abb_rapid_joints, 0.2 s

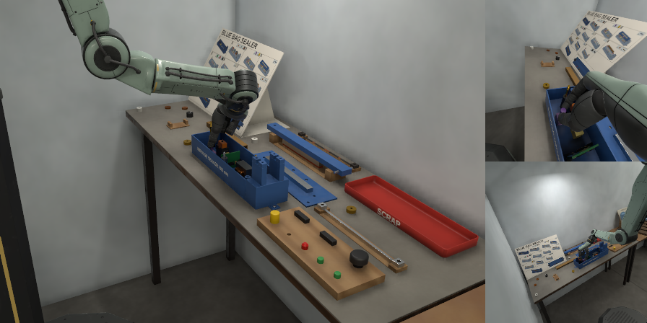R joints 16 9 69 43 -82 -65, 498 41 65, -27 25 -93, 67 74 0, 1, tips 19 42 148, 22 71 150, 8 54 76, -14 51 68. Torso joints 836. Base. Camera -225 -1154 671, 51 74 -43, 83 -56 2
MoveAbsJ [16.2,9.3,69.1,42.9,-81.7,-64.6], vmax, fine, tool0;
g_MoveTo 1.2;
Set_thumb [19.2,42.1,147.9];
Set_index [21.7,70.7,149.8];
Set_middle [8.3,54.2,76.0];
Set_ring [-13.9,51.5,67.5];
Set_torso [835.8];
Set_base [0.0,0.0,0.0];

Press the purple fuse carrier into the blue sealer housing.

MoveAbsJ [16.2,9.5,68.4,42.9,-81.4,-64.9], vmax, fine, tool0;
g_MoveTo 0.0;
Set_thumb [20.0,45.7,147.0];
Set_index [22.4,67.2,148.8];
Set_middle [8.3,53.2,78.0];
Set_ring [-13.5,50.5,69.1];
